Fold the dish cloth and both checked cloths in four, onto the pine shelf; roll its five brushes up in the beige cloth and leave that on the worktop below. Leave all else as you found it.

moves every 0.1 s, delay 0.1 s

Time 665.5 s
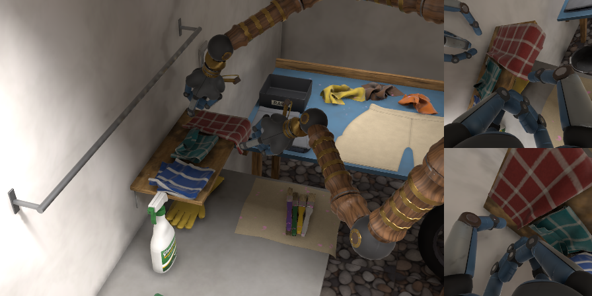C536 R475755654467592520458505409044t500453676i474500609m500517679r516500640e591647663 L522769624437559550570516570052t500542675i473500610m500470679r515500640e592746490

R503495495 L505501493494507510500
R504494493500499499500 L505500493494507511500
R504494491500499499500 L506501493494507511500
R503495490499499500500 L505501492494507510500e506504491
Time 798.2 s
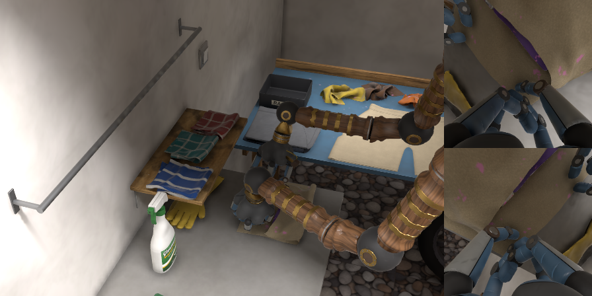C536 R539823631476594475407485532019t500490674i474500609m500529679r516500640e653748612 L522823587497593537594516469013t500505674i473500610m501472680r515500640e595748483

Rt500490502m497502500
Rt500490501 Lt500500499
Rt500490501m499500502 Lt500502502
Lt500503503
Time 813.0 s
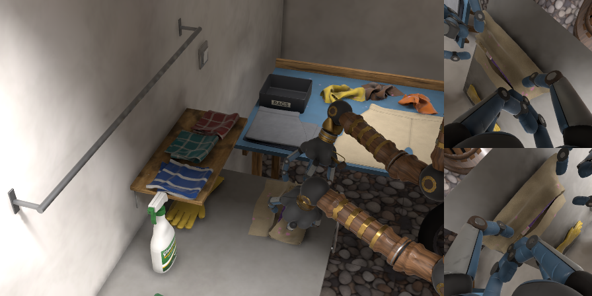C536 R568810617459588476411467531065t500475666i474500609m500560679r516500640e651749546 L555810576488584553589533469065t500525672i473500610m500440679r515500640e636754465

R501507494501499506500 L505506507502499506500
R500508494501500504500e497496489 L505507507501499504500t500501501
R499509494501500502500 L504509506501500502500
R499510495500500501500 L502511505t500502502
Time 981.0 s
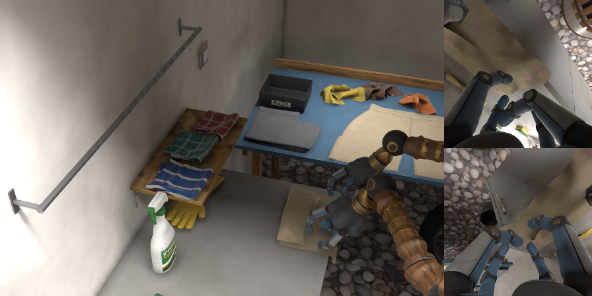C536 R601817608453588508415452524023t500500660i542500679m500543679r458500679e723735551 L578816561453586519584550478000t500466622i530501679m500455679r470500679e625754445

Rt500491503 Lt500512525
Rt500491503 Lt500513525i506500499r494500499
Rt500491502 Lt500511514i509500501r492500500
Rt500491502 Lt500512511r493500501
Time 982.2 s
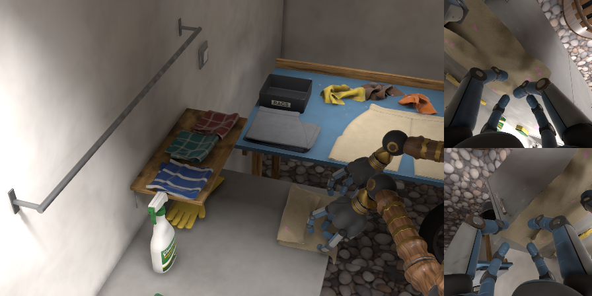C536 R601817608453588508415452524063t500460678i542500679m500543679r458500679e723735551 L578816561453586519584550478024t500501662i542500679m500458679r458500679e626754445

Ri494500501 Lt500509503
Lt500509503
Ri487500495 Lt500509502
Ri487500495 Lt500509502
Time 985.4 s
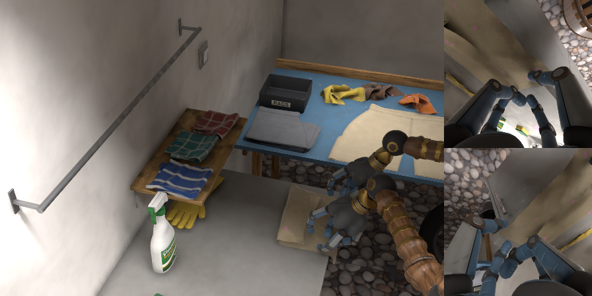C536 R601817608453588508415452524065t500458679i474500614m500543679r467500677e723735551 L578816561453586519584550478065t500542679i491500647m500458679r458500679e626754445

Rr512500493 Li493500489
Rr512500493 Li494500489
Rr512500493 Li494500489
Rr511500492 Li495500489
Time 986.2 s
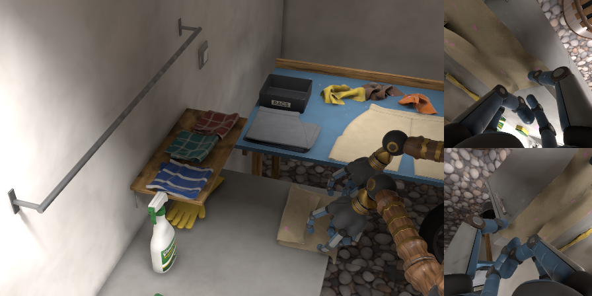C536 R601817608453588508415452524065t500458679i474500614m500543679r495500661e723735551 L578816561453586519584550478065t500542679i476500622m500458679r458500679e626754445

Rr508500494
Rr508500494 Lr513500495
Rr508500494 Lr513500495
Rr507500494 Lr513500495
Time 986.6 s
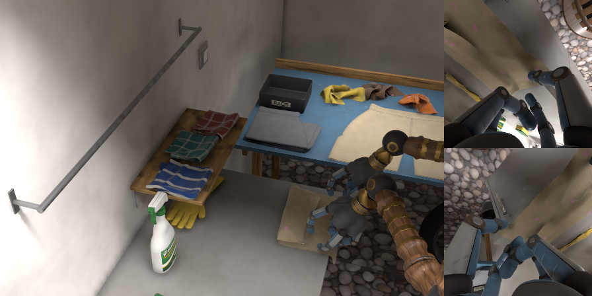C536 R601817608453588508415452524065t500458679i474500614m500543679r505500655e723735551 L578816561453586519584550478065t500542679i474500614m500458679r463500680e626754445

Rr507500494 Lr513500494
Rr507500494 Lr512500493
Rr507500494 Lr512500493
Rr507500494 Lr512500493
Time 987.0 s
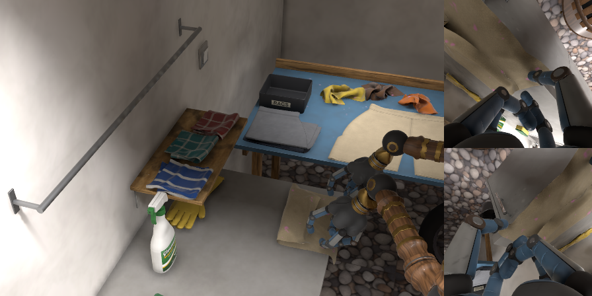C536 R601817608453588508415452524065t500458679i474500613m500543679r514500648e723735551 L578816561453586519584550478065t500542679i474500614m500458679r481500671e626754445

Lr511500492
Lr511500492
Lr510500493
Lr509500494
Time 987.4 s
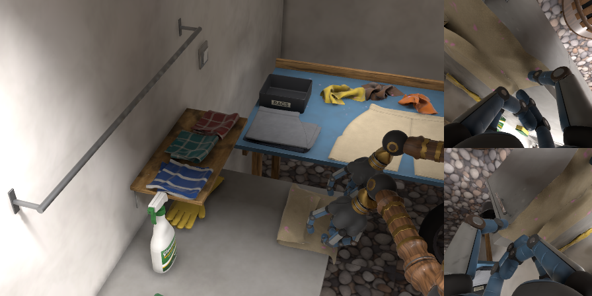C536 R601817608453588508415452524065t500458679i475500613m500543679r516500647e723735551 L578816561453586519584550478065t500542679i474500614m500458679r494500662e625754445

R501499499 L501499499r508500494
R503499499499499501500 L503498498501501501500r508500494
R504500498499499503500 L506497497503503501500r508500495
R505500497499499505500 L508497496504503502500r507500495
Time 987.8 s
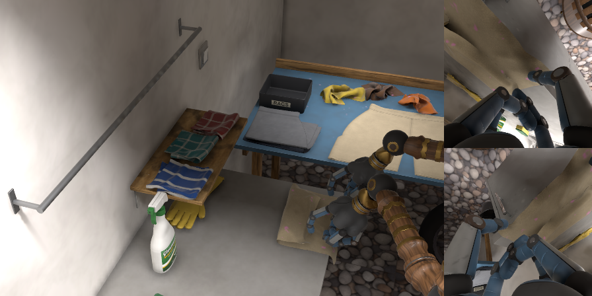C536 R602817607452588507415452523065t500458679i475500613m500543679r516500647e724735551 L578815561453586520583551478065t500542679i474500614m500458679r504500655e626754444

R507499497498498505500 L509498495505504503500r507500495
R508500498498497506500 L511498495506505503500r507500494
R507500498498497507500 L511499494506505503500r507500494
R507501498497498507500 L512500494506505503500r507500494
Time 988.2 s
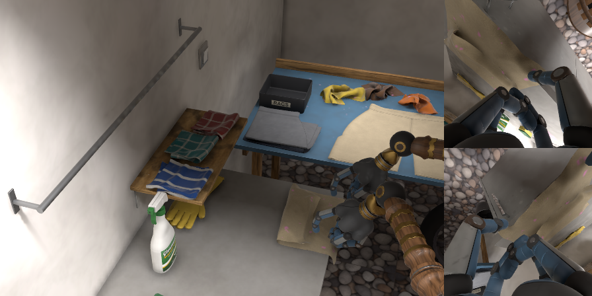C536 R603817607447584504418447523065t500458679i475500613m500543679r516500647e729732553 L582814560452583528581554477065t500542679i474500614m500458679r511500650e626752436

R507501498497498507500 L513501495507506503500r507500494
R507503498497497507500 L514504494507506503500
R507505498497497508500 L513507493507506504500
R506507498497497508500 L511509494507506504500
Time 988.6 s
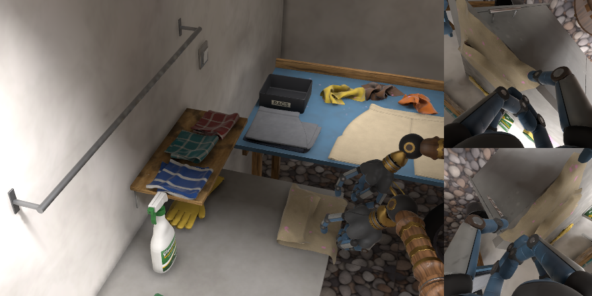C536 R607818605437578498424439522065t500458679i475500613m500543679r516500647e736728559 L588815557451577541576561476065t500542679i474500613m500458679r516500647e625749426

R505507500497497508500 L509510495507506503500e495493482
R502508500498497507500 L505512497507505503500e495494486
R500509500498497506500 L501514498506505503500
R498510501498498506500 L500514498506505502500
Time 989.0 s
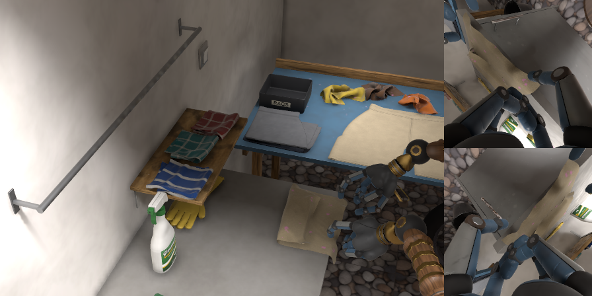C536 R608821605429570492430431521065t500458679i475500613m500543679r516500647e741725569 L592819556451570552570567477065t500542679i475500613m500458679r516500647e624746418

R497510501498498506500 L498515498505505502500
R496509501498498505500 L497515498504504502500
R496508501499499503500 L498513499504503502500
R498505500 L499507499
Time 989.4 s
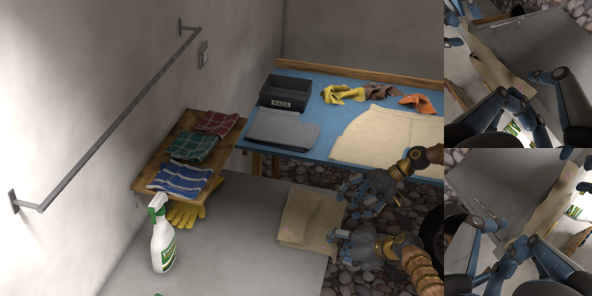C536 R607825605423563487436426521065t500458679i475500613m500543679r516500647e742725581 L591825556452564560566571477065t500542679i475500613m500458679r516500647e624745416

L500502499
hold
hold
hold
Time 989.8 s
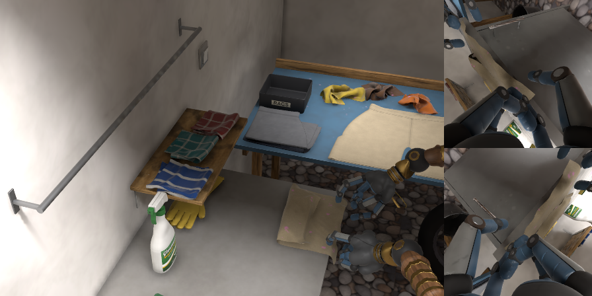C536 R606826605423562487436426521065t500458679i475500613m500543679r516500647e741725582 L591827556453562562565572478065t500542679i475500613m500458679r516500647e625744416

hold
R499500500 L499500500
hold
hold
L500500500
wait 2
R499500500 L499500500
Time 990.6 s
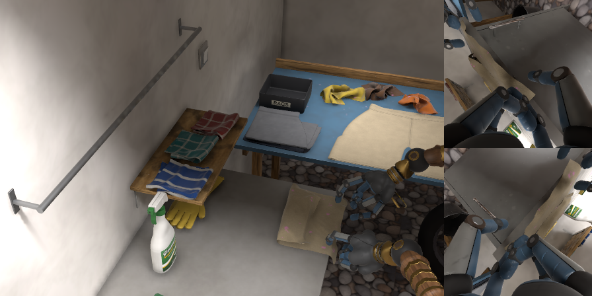C536 R606826605423562487436426521065t500458679i475500613m500543679r516500647e741726581 L591827556453562562565572478065t500542679i475500613m500458679r516500647e625745416

R498500501 L497500501
R497499501 L496501501
R497499500499500500500 L496502501
R497499500 L496501501
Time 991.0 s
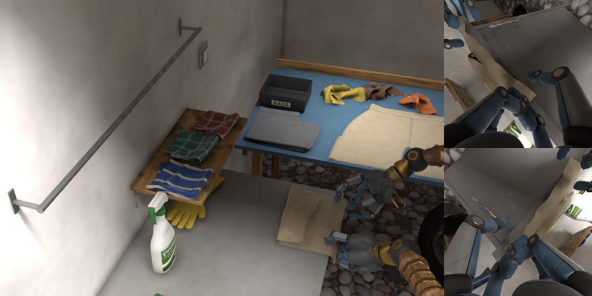C536 R605826606423562487436426521065t500458679i475500613m500543679r516500647e740726582 L590828557453562562565572478065t500542679i475500613m500458679r516500647e624745416

R497499501 L495501501
R497499501 L495501501
R497499500 L495501501
R496498500 L495500501e494500501
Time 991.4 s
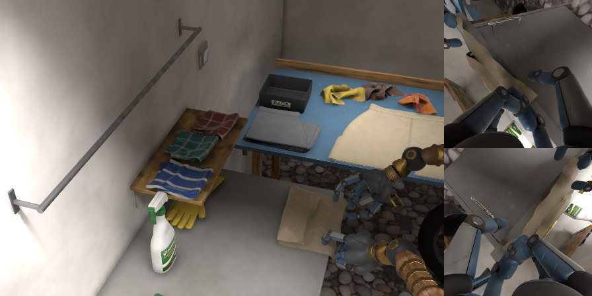C536 R604826606423562486436426522065t500458679i475500613m500543679r516500647e739727582 L587828557453562562566572478065t500542679i475500613m500458679r516500647e624745417

R496498501 L495500502500500499500e493501502
R495498502 L494500502
R495498502 L493499502
R494497502500500501500 L494498503
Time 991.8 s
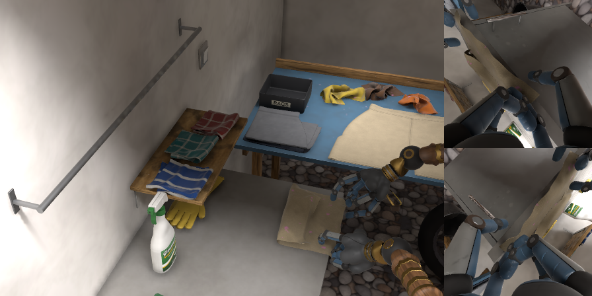C536 R602825607423562486436426522065t500458679i475500613m500543679r516500647e738728582 L585828558453563562566572478065t500542679i475500613m500458679r516500647e622746418

R493496502 L494498503
R494496501 L494497502
R495496501 L494496502
R497496501 L496495501
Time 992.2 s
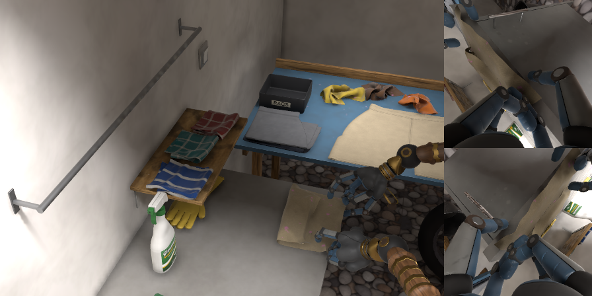C536 R599824608422562486437425522065t500458679i475500613m500543679r516500647e737729582 L582827559453563562566572478065t500542679i475500613m500458679r516500647e622746419

R499495500 L499495500
R500495500 L500494499
R500496500 L500492499
R500496499 L500492499
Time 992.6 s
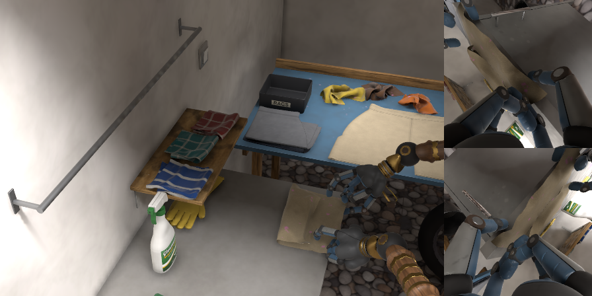C536 R598822608422562486437426522065t500458679i475500613m500543679r516500647e737729582 L582825560453563562566572478065t500542679i475500613m500458679r516500647e621746418

R500495499 L500493500
R500496500 L501494500
R500497500 L501494499
R500497499 L501495499
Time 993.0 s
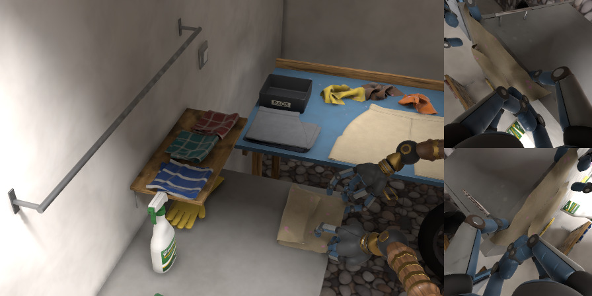C536 R598820608422562486437425522065t500458679i475500613m500543679r516500647e738728582 L582822560453563562566572478065t500542679i475500613m500458679r516500647e621745417

R500497499 L502495499
R500497499 L502495499
L502496499
R500498500 L502497499
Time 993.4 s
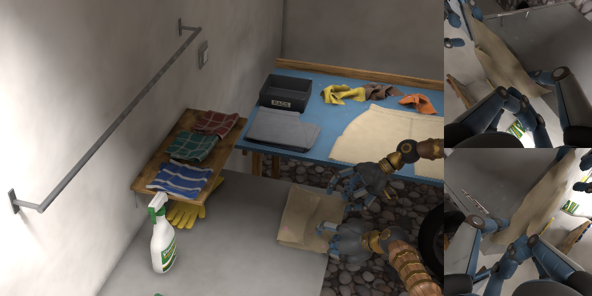C536 R598819608422562486437425522065t500458679i475500613m500543679r516500647e738728581 L582820559453563562566572478065t500542679i475500613m500458679r516500647e621745416

R500498500 L502498499
hold
R500499499
hold
L500499499
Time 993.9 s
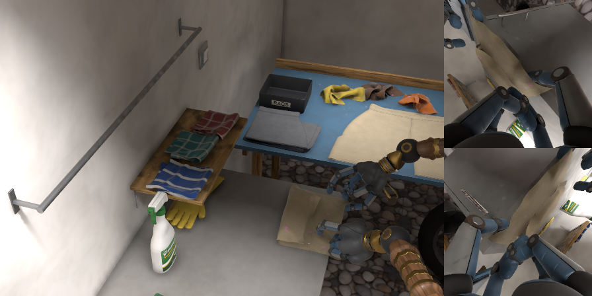C536 R598818608422562486437425522065t500458679i475500613m500543679r516500647e738728581 L583819559453563562566572478065t500542679i475500613m500458679r516500647e621745416

Rt500509501m500494501
Rt500507503
Rt500507503m500494501
Rt500508502m500494501
Rt500507502m500494501
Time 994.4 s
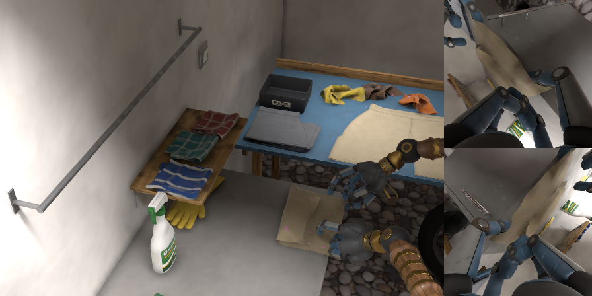C536 R598818608422562486437426522053t500464682i475500613m500538680r516500647e738728581 L583819559453563562566572478065t500542679i475500613m500458679r516500647e621745416

Rt500505503m500494501 L500500500
Rt500505502m500494500
Rt500513498m500494500
Rt500522492m500494500
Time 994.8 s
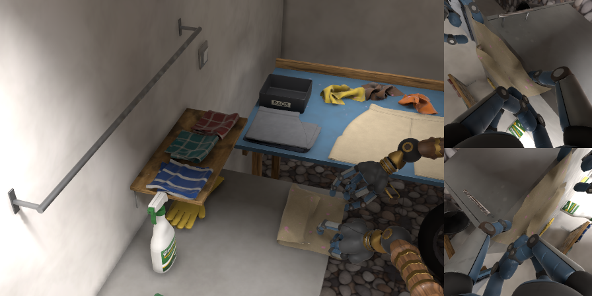C536 R600818608423562486436426522045t500467686i475500613m500531681r516500647e739728581 L583819559453563562566572478065t500542679i475500613m500458679r516500647e621745416

Rt500522492m500494500
Rm500494500
Rm500493499
Rm500492498
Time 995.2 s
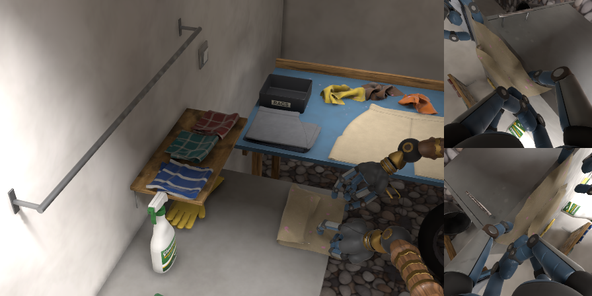C536 R600819608424563486435427522033t500472686i475500613m500525681r516500647e739728581 L583819559453563562566572478065t500542679i475500613m500458679r516500647e621745416

Rm500491497 Lt500491502m500506501
Rm500491497 Lt500493503
Rm500491497 Lt500493503m500506501
Rm500491497 Lt500493502m500506501
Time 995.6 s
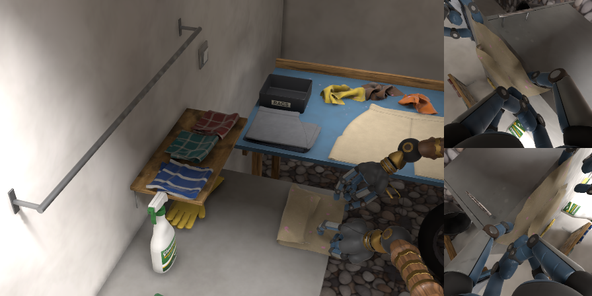C536 R600819608424563486435427522024t500472686i475500613m500516679r516500647e739728581 L583819559453563562566572478059t500538680i475500613m500460680r516500647e621745416

Rm500491496 Lt500493502m500506501
Rm500493497 Lt500492502m500506501
Lt500487498m500506501
Lt500481493m500506500
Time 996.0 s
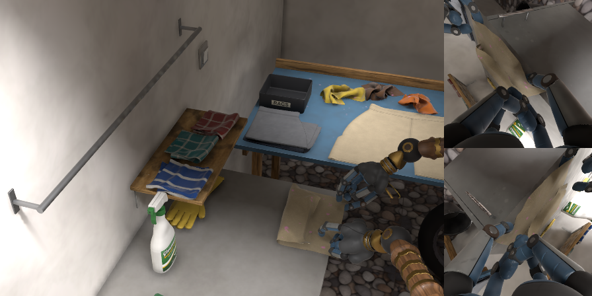C536 R600819608424563486435427522013t500472686i475500613m500505675r516500647e739728581 L583819559453563562566572478042t500529684i475500613m500468681r516500647e621745416

Lt500479491m500506500
Lt500479491m500506500
L495499501500500501500t500479490m500507499
Lt500479490m500508498
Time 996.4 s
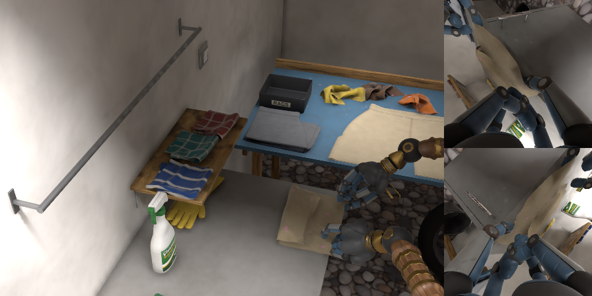C536 R600819608424563486435427522011t500473686i475500613m500503674r516500647e739728581 L585819559454563562567571477028t500521682i475500613m500474682r516500647e621744416

Lt500486491m500509497
Lt500496497m500509497
Lt500499499m500509497
Lm501510497
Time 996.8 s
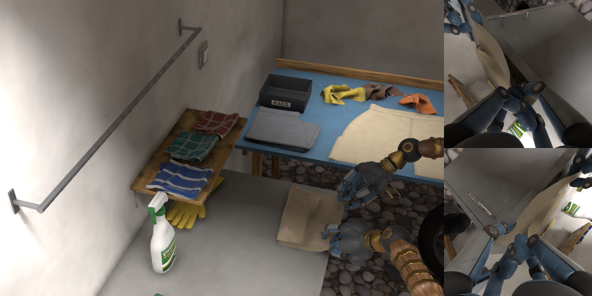C536 R600819608424563486435427522010t500473686i475500613m500503674r516500647e739727581 L583819559453563562566572477001t500501673i475500613m500480681r516499647e621745416

Lt500501500m501510496
L498501499m501511495
Lm501512494
Lt500498499m501512494
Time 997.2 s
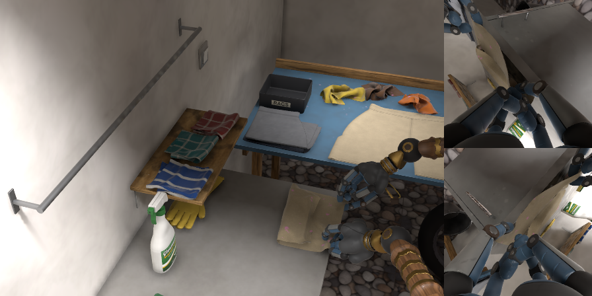C536 R600819608424563486435427522010t500473686i475500613m500503674r516500647e739728581 L583819559453563562566572477000t500503673i475500613m499485680r516500647e621745416

hold
hold
hold
Lt500498499
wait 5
Rt500512495m500504503
Rt500489501m500506501
Rm500506501
Rt500489501m500506501
Rt500489501m500506501
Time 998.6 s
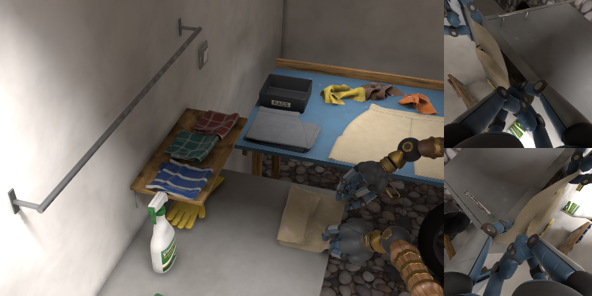C536 R599818608423563486436427522022t500465686i475500613m500507675r516500647e738728581 L583819559453563562566572477000t500503674i475500613m499485680r516500647e621745416

Rt500489500m500506501
Rt500489500m500506501
Rt500489499m500506500
Rt500491499m500506500
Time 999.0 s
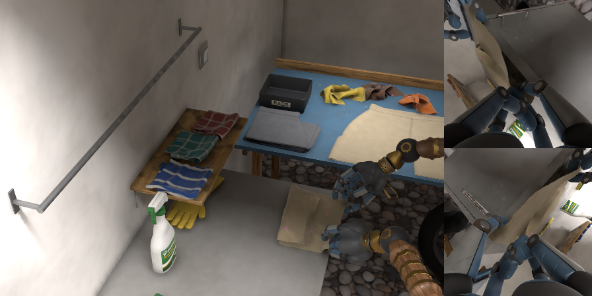C536 R598818608423562486437426522042t500452687i475500613m500514676r516500647e738728581 L583819559453563562566572477000t500503674i475500613m499485680r516500647e621745416

Rt500501499m500507501
Rt500508498m500509502
Rt500511498m500508503
Rt500509498
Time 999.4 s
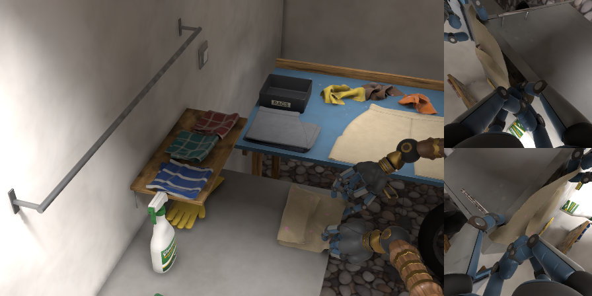C536 R598818608422562486437425522053t500449685i475500613m500522677r516500647e738728581 L583819559453563562566572477000t500503674i475500613m499485680r516500647e621745416

Rt500507498m500503501
Rt500505498
Rt500504498
R500499500t500504498
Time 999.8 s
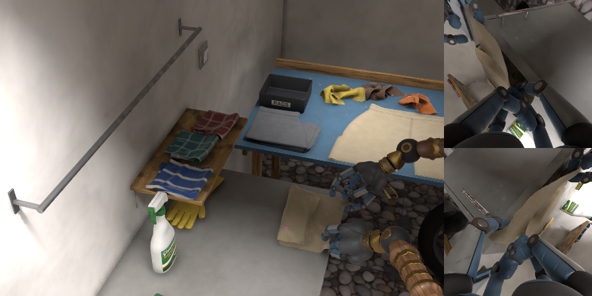C536 R598818608422562486437425522048t500459683i475500613m500527679r516500647e738728581 L583819559453563562566572477000t500503674i475500613m499485680r516500647e621745416

R500497500t500504498
R500496500t500503498
R499496500t500502498
R499495501t500501498
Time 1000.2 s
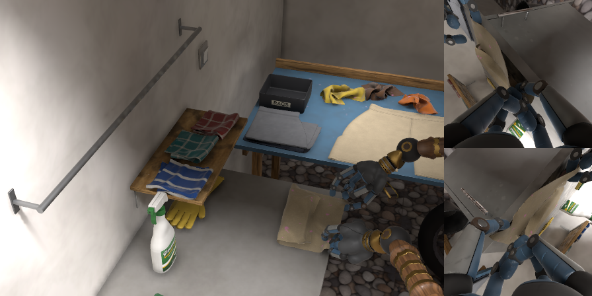C536 R598817608422562486437426522045t500462681i475500613m500527679r516500647e738728581 L583819559453563562566572477000t500503674i475500613m499485680r516500647e621745416

R499495501t500502498
R498495501t500504497
R498495500t500506497
R499495500t500507496
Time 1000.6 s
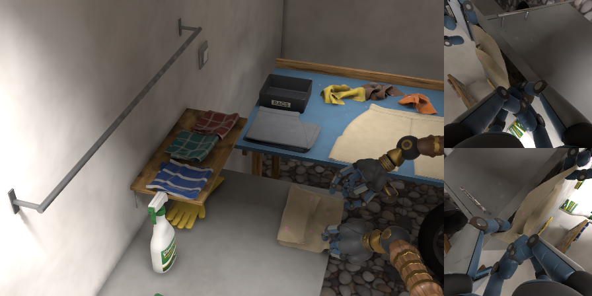C536 R598815609422562486437426522044t500464678i475500613m500527679r516500647e739728581 L583819559453563562566572477000t500503674i475500613m499485680r516500647e621745416

R499495500
R498496500t500502499
R498497500
R498497500
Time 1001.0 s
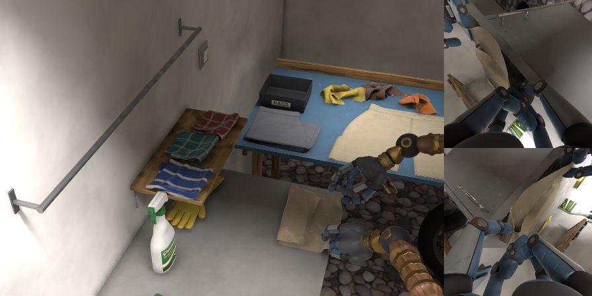C536 R597813609422562486437425522037t500470675i475500613m500527679r516500647e739728580 L583819559453563562566572477000t500503674i475500613m499485680r516500647e621745416

R498498501
hold
hold
R500499499
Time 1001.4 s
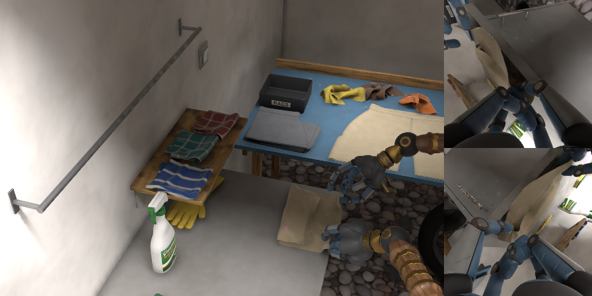C536 R596813609422562486437425522038t500470675i475500613m500527679r516500647e738728580 L583819559453563562566572477000t500503674i475500613m499485680r516500647e621745416

hold
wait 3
R500501500500500498500
R499502500499500496500
R499503499499501495500
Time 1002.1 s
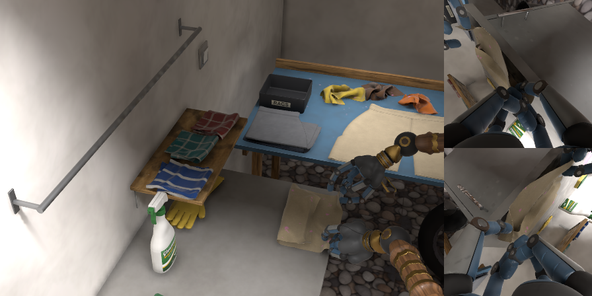C536 R596813609423562486436426522038t500470675i475500613m500527679r516500647e738728580 L583819559453563562566572477000t500503674i475500613m499485680r516500647e621745416

R499504499499501494500
R499505499498500494500
R499505500498500493500
R499505500499500493500
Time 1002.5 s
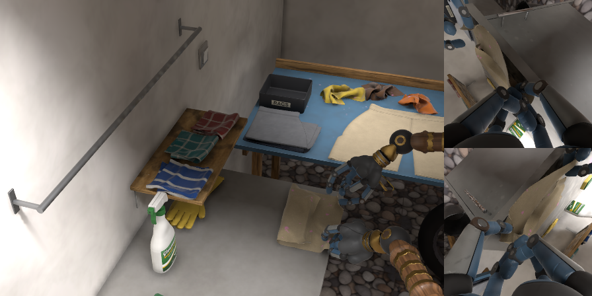C536 R596815609428568485431432524038t500470675i475500613m500527679r516500647e735731578 L583819559453563562566572477000t500503674i475500613m499485680r516500647e621745416

R499505500499501494500
R499504500499501495500
R499502500499500495500
R500501499
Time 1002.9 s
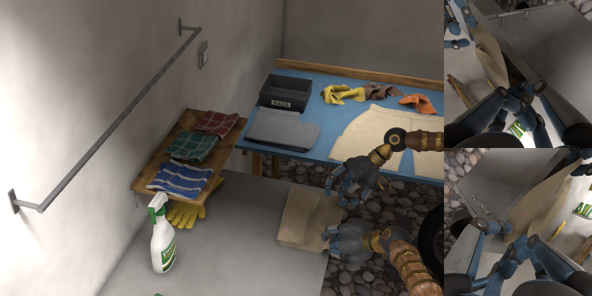C536 R595818609435575484425440526038t500470675i475500613m500527679r516500647e731734578 L583819559453563562566572477000t500503674i475500613m499485680r516500647e621745416

hold
hold
hold
R500499500500500498500
R499499500499500497500
